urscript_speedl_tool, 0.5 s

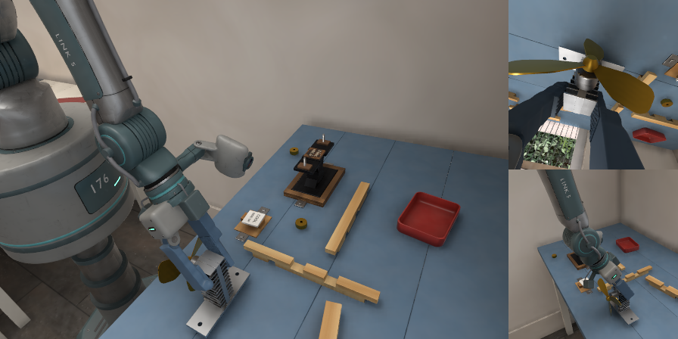R -109 440 363, 40 88 -25, 53 0 85, 39. Base. Camera 1340, -7 58 81, 99 12 0

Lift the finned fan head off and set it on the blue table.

speedl(in_tool([0.010, 0.001, 0.017, 0.00, 0.00, 0.00]), a=5)
rq_move(191)
set_base([0.000, 0.000, 0.000])
